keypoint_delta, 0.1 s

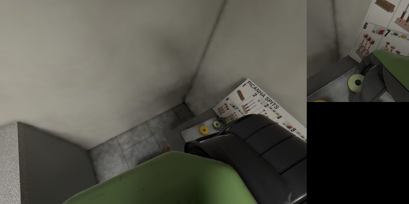R 425 860 315, -38 88 27, 57 0 82, 43, tips 15 19 124, 24 76 125, 6 79 125, -10 41 59. Base. Camera 893, 0 87 50, 100 0 0

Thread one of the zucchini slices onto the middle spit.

R503474512509500508487497488t500506499i499497500m499494499r500501499
